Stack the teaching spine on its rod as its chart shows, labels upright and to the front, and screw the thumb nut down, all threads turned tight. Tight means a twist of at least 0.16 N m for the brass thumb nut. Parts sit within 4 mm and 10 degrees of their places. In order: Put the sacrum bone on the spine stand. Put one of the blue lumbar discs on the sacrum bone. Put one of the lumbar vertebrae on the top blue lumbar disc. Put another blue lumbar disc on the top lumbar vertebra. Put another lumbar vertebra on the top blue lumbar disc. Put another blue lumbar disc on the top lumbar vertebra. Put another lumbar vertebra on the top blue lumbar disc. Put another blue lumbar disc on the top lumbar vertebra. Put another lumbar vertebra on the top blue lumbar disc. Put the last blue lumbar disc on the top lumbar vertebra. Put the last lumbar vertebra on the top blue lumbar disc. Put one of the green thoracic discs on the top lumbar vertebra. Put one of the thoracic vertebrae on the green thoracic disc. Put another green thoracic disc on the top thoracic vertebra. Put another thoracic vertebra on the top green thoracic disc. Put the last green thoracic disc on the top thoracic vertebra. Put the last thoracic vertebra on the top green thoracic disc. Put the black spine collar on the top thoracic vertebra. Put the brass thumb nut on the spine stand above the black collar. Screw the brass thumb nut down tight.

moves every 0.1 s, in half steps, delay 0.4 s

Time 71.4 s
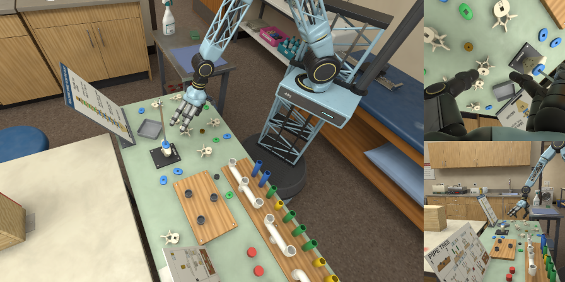C551 R493692445490599492431487428063t500456669i530625657m500542672r470624657e560527471

R507504548512572492500
R506504546510570496500
R505508549508568497500
R503510550506570501500
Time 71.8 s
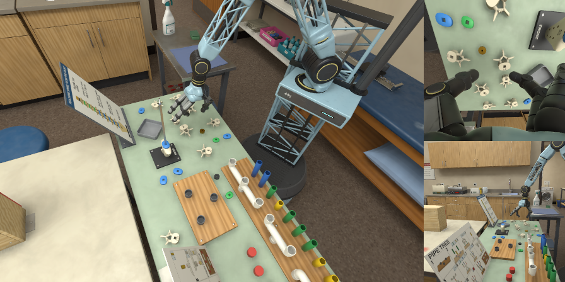C551 R496692456498600502404499473063t500456669i530625657m500542672r470624657e561528462

R502510551503572505500
R503510553503572505500
R500512552503570505500
R494516551503568505500
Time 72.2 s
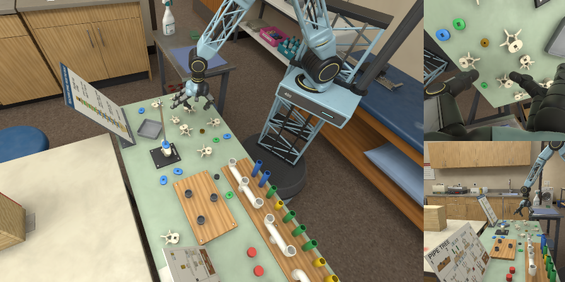C551 R497694466502600506404501527063t500456669i530625657m500542672r470624657e560529456

R493518552502568506500
R488520552500568504500
R486526552502568503500
R480530551503568505500
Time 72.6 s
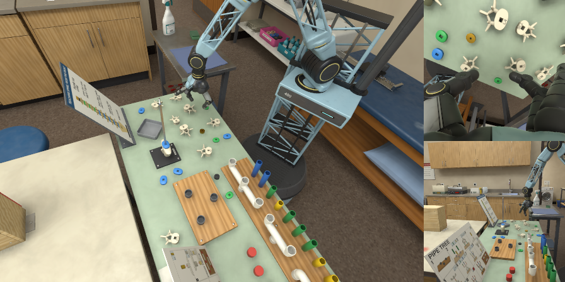C551 R497696478502600507432497573063t500456669i530625657m500542672r470624657e557532454

R473534548502566506500
R469536544502562506500
R466540536502554503500
R465538523502546503500
